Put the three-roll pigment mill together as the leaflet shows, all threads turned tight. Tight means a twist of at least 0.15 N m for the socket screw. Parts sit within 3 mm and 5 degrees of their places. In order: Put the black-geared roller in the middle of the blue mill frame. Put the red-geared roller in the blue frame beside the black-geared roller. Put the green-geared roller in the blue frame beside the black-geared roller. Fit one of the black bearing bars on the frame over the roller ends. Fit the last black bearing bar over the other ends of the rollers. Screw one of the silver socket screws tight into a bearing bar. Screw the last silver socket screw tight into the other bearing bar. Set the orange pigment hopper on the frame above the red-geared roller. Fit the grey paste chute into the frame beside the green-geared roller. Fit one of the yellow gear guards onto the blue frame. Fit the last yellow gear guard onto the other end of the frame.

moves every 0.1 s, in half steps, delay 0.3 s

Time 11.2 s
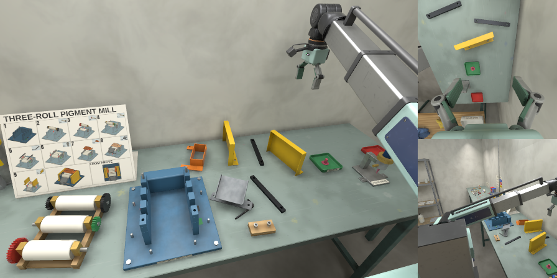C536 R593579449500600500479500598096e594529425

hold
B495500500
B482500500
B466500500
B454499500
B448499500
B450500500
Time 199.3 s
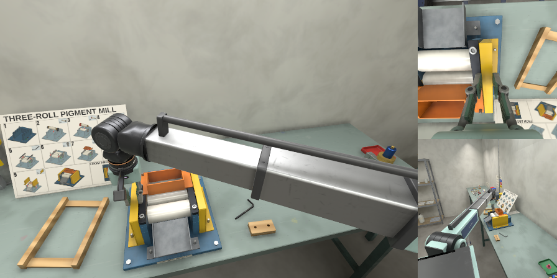C536 R446628352501600500403501478024e469572344

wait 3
R500480500
R500456500
R500430500
R500414500
R500402500
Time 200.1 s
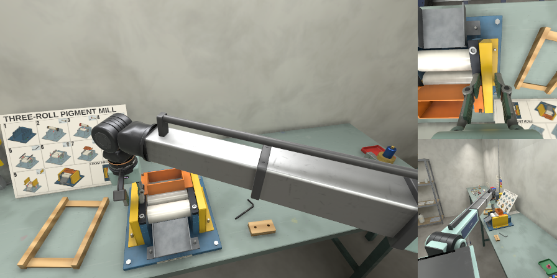C536 R446627352501600500403501478030e469569344

R500396500500500500540
R500408500500500500540
R500428500500500500540
R500456500500500500540
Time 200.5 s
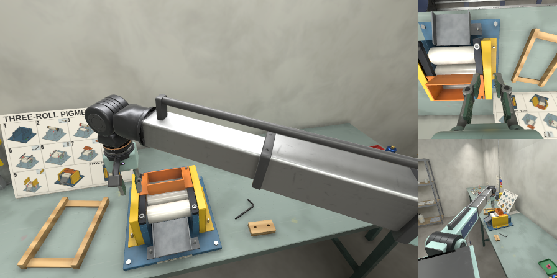C536 R446613352501600500403501478030e469556344

R500480500500500500529
hold
hold
hold
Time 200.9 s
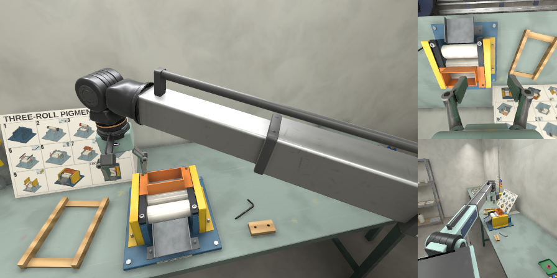C536 R446601352500600500403500478086e469548344

hold
hold
hold
hold
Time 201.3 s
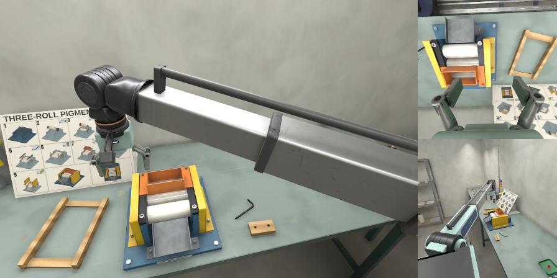C536 R446601352500600500403501478096e469548344

hold
hold
hold
hold
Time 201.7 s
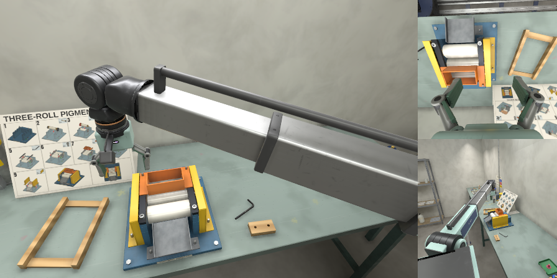C536 R446601352500600500403501478096e469548344

hold
hold
hold
hold
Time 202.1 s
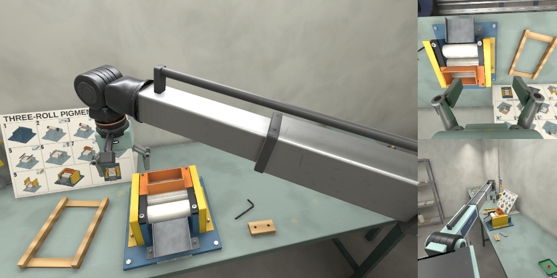C536 R446601352500600500403501478096e469548344

done
